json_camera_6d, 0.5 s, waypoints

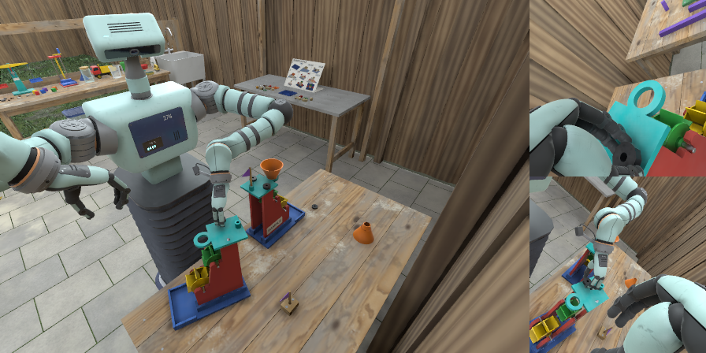R -295 57 454, -6 78 62, 75 -38 54, 34, tips 13 16 104, 20 63 105, 6 62 105. L -137 132 772, 2 81 59, -11 -58 81, 21, tips 14 -22 104, 21 -55 106, 5 -57 105. Base. Camera 867, -3 -81 -59
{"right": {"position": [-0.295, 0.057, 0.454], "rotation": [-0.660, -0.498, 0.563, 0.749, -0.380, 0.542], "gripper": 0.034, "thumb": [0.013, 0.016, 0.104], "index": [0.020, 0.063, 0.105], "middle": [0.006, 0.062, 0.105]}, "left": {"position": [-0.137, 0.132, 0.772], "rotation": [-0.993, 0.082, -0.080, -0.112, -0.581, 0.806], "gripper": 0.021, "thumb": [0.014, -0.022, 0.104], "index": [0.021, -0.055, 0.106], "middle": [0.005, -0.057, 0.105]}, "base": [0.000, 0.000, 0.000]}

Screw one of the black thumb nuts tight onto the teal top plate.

{"right": {"position": [-0.296, 0.058, 0.454], "rotation": [-0.660, -0.498, 0.563, 0.749, -0.380, 0.542], "gripper": 0.034, "thumb": [0.013, 0.016, 0.104], "index": [0.020, 0.063, 0.105], "middle": [0.006, 0.062, 0.105]}, "left": {"position": [-0.136, 0.133, 0.770], "rotation": [-0.583, -0.464, 0.668, 0.813, -0.352, 0.465], "gripper": 0.007, "thumb": [0.013, -0.036, 0.100], "index": [0.019, -0.048, 0.104], "middle": [0.005, -0.050, 0.103]}, "base": [0.000, 0.000, 0.000]}
